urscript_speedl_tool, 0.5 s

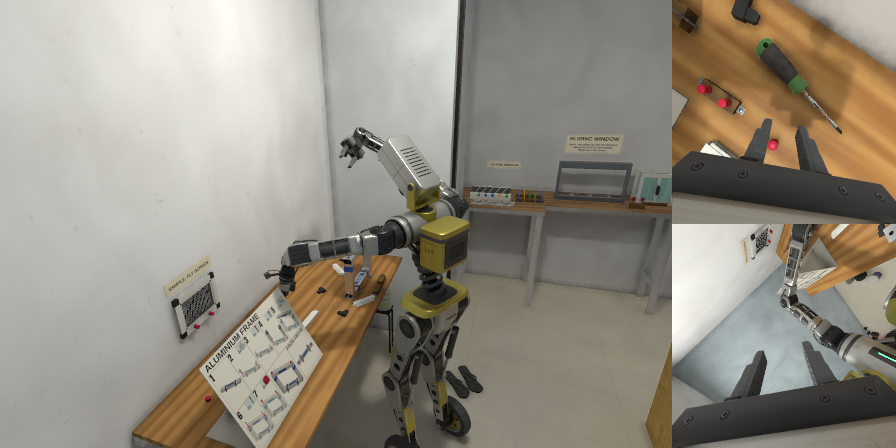R 17 428 1729, -35 34 -87, 57 82 9, 50. L -304 996 1491, -25 96 -13, 1 13 99, 34. Base. Camera 1061, -2 39 92, 100 6 0

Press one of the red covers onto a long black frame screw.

speedl(in_tool([0.000, 0.000, 0.000, 0.00, 0.00, 0.00]), a=5) # right
rq_move(139) # right
speedl(in_tool([-0.043, -0.012, -0.008, -0.22, -0.21, 0.62]), a=5) # left
rq_move(176) # left
set_base([0.000, 0.000, 0.000])
